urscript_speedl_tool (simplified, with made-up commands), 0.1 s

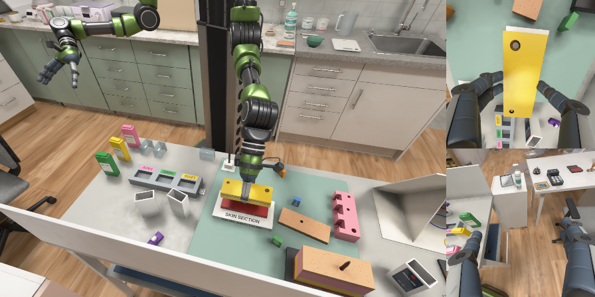R -636 404 778, -21 58 -79, -97 0 26, 126, tips 0 -75 146, 12 74 147, -12 74 147. L 72 538 375, 0 100 0, -25 0 -97, 51, tips 0 34 145, 12 -34 146, -12 -34 146. Base. Camera 660, 0 70 71, 100 0 0

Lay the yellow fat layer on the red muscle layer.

right: speedl(in_tool([0.000, 0.000, 0.000, 0.00, 0.00, 0.00]), a=5)
right: rq_move(0)
right: set_thumb([0.000, 0.000, 0.000])
right: set_index([0.000, 0.000, 0.000])
right: set_middle([0.000, 0.000, 0.000])
left: speedl(in_tool([-0.001, 0.001, 0.122, 0.00, 0.00, 0.00]), a=5)
left: rq_move(183)
left: set_thumb([0.000, 0.000, 0.000])
left: set_index([0.000, 0.000, 0.000])
left: set_middle([0.000, 0.000, 0.000])
set_base([0.000, 0.000, 0.00])
